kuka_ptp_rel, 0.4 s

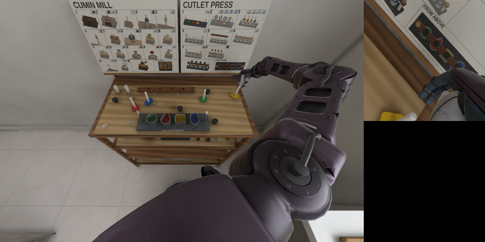R joints 90 81 -119 56 117 -30 -15, 438 -628 122, 0 0 -100, 94 -35 0, 41, tips 13 13 104, 20 66 106, 5 66 105, -9 33 55, -18 33 50. Torso joints 762. Base. Head -30 57. Camera 111 -39 609, 47 -27 -84, -50 -87 0

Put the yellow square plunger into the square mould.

PTP_REL {A1 -9.48, A2 -3.58, A3 3.01, A4 -5.92, A5 12.63, A6 3.05, A7 -10.19}
GRIP(29.3)
SET_thumb({thumb_x -0.1, thumb_y 5.2, thumb_z 0.0})
SET_index({index_x 0.0, index_y -6.9, index_z 0.9})
SET_middle({middle_x 0.0, middle_y -5.2, middle_z 0.0})
